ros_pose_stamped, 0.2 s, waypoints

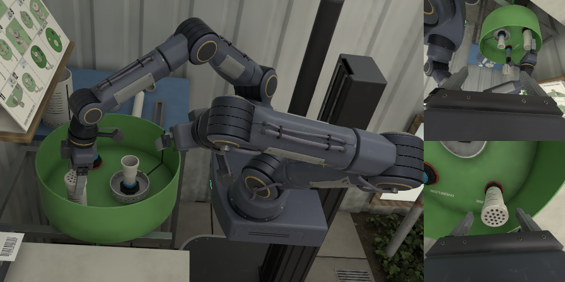R 545 148 921, 16 7 -98, -37 93 0, 90. L 274 272 1182, 26 -63 -73, 93 38 0, 110. Base. Camera 307 965 1749, -9 -77 -63, -99 1 13
right_pose: {position: {x: 0.5449, y: 0.1479, z: 0.9214}, orientation: {x: -0.186, y: 0.979, z: 0.018, w: 0.086}}
right_gripper: {position: 0.0900}
left_pose: {position: {x: 0.2742, y: 0.2723, z: 1.1816}, orientation: {x: 0.519, y: 0.772, z: -0.206, w: 0.304}}
left_gripper: {position: 0.1100}
base: {forward: 0.0000, left: 0.0000, turn_left: 0.000}

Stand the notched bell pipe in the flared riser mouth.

right_pose: {position: {x: 0.5417, y: 0.1312, z: 0.9504}, orientation: {x: -0.179, y: 0.979, z: 0.018, w: 0.094}}
right_gripper: {position: 0.0929}
left_pose: {position: {x: 0.2740, y: 0.2721, z: 1.1817}, orientation: {x: 0.519, y: 0.772, z: -0.206, w: 0.304}}
base: {forward: -0.0001, left: -0.0001, turn_left: 0.000}
